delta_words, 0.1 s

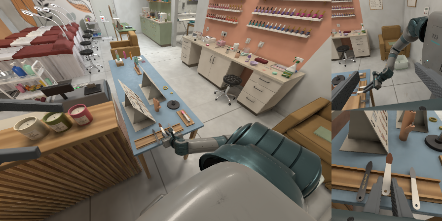R -5 705 443, -34 62 70, 90 0 43, 18. L -269 204 148, 89 35 29, 34 -10 -94, 128. Base. Camera 779, 0 72 69, 100 0 0

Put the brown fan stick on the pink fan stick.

R right 52 up 9 away 44 tipaway 0 close 6 L right 1 tipaway 0 B500500500
